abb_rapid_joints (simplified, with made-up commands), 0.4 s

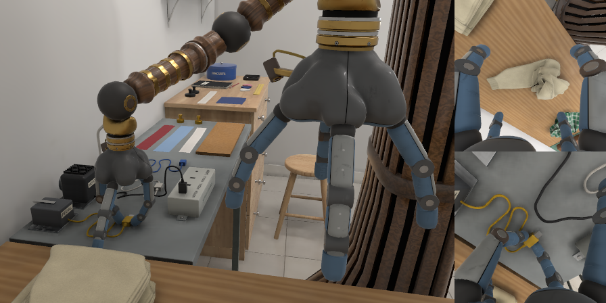R joints -21 50 -71 48 48 -76 -113, 581 277 18, 0 0 -100, -100 -2 0, 16, tips 0 -18 179, 145 0 158, -1 18 179, -145 0 158. L joints 28 111 129 137 -76 -49 -73, 166 600 271, 0 0 -100, 0 -100 0, 195, tips 0 110 179, 110 0 179, 0 -110 179, -110 0 179. Torso joints 524. Camera 213 1013 484, 16 -92 -35, -98 -18 2
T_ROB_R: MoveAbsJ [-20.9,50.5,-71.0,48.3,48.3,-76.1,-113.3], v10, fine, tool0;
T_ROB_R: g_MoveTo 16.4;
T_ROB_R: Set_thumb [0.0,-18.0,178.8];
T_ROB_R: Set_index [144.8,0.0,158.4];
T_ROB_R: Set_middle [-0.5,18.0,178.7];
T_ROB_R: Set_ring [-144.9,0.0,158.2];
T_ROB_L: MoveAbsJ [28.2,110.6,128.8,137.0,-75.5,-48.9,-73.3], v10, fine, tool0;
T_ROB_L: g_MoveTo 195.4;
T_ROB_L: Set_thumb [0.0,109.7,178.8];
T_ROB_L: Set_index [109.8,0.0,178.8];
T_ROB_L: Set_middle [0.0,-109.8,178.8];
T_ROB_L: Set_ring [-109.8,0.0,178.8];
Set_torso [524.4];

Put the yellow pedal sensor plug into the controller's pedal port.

T_ROB_R: MoveAbsJ [-17.5,50.9,-72.3,54.9,48.6,-79.7,-110.5], v80, fine, tool0;
T_ROB_R: g_MoveTo 0.9;
T_ROB_R: Set_thumb [0.0,-12.0,175.8];
T_ROB_R: Set_index [131.6,0.0,168.8];
T_ROB_R: Set_middle [0.5,10.0,174.7];
T_ROB_R: Set_ring [-132.0,0.0,167.7];
T_ROB_L: MoveAbsJ [28.2,110.5,128.9,137.1,-75.3,-49.0,-73.5], v10, fine, tool0;
Set_torso [525.4];
